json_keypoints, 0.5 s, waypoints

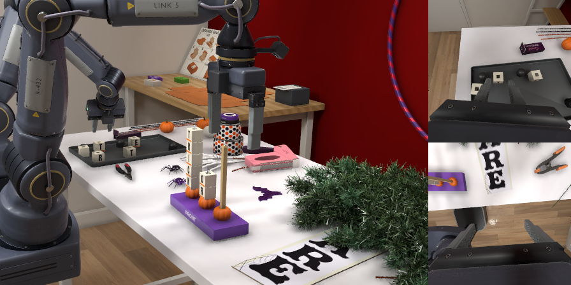R 321 -500 303, 0 0 -100, 0 -100 0, 110. L 444 401 91, 12 63 -77, 98 -18 0, 38. Base. Camera -254 -1316 571, 53 80 -27, 84 -54 3
{"right": {"points": [321.2, -500.4, 422.7, 321.0, -435.4, 302.8, 321.0, -565.4, 302.7]}, "left": {"points": [430.0, 324.9, 183.5, 472.8, 395.2, 91.5, 415.6, 406.0, 91.5]}, "base": [0.0, 0.0, 0.000]}

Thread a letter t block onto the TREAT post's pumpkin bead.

{"right": {"points": [321.0, -501.0, 422.5, 320.9, -436.0, 302.5, 320.9, -566.0, 302.6]}, "left": {"points": [438.8, 361.1, 173.1, 473.7, 436.1, 81.5, 415.7, 440.6, 81.4]}, "base": [0.0, 0.1, -0.001]}
